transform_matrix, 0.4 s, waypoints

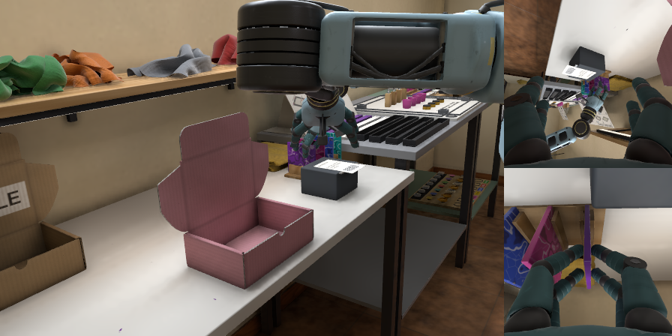R 684 -269 87, 47 -1 -88, 2 100 0, 7, tips 19 -11 131, 19 12 131, -19 12 131, -19 -13 131. L 468 -8 206, 33 -62 -71, 88 47 0, 112, tips 18 64 131, 19 -65 131, -19 -65 131, -19 64 131. Base. Camera 10 807 428, 60 -74 -30, -79 -62 -5
right matrix: -0.884 0.019 0.468 0.684 0.017 1.000 -0.008 -0.269 -0.468 0.001 -0.884 0.087; gripper: 0.007; thumb: 0.019 -0.011 0.131; index: 0.019 0.012 0.131; middle: -0.019 0.012 0.131; ring: -0.019 -0.013 0.131
left matrix: -0.329 0.884 0.332 0.468 0.627 0.468 -0.623 -0.008 -0.706 0.004 -0.708 0.206; gripper: 0.112; thumb: 0.018 0.064 0.131; index: 0.019 -0.065 0.131; middle: -0.019 -0.065 0.131; ring: -0.019 0.064 0.131
base: 0.000 0.000 0.000

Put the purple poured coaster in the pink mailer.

right matrix: -0.886 0.009 0.464 0.679 0.020 1.000 0.018 -0.268 -0.464 0.025 -0.885 0.109; gripper: 0.005; index: 0.019 0.010 0.131; middle: -0.019 0.011 0.130; ring: -0.019 -0.007 0.131
left matrix: -0.329 0.884 0.332 0.468 0.627 0.468 -0.623 -0.009 -0.706 0.003 -0.708 0.206; index: 0.019 -0.064 0.131; ring: -0.019 0.065 0.131
